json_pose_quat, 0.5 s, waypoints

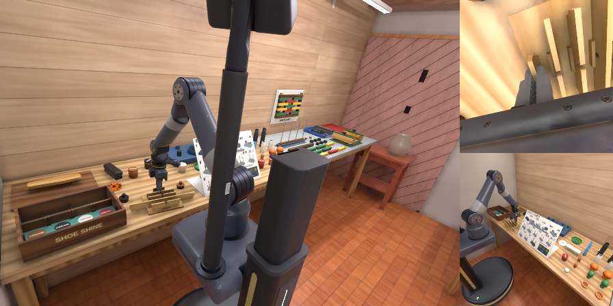R 496 79 38, 0 1 -100, -99 13 0, 5. Base. Camera -440 472 688, 69 -61 -39, -61 -78 12
{"arm": {"position": [0.496, 0.079, 0.038], "rotation": [0.005, -0.658, 0.753, 0.002], "gripper": 0.005}, "base": [0.000, 0.000, 0.000]}

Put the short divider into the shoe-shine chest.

{"arm": {"position": [0.496, 0.086, 0.104], "rotation": [0.005, -0.634, 0.773, 0.002], "gripper": 0.000}}
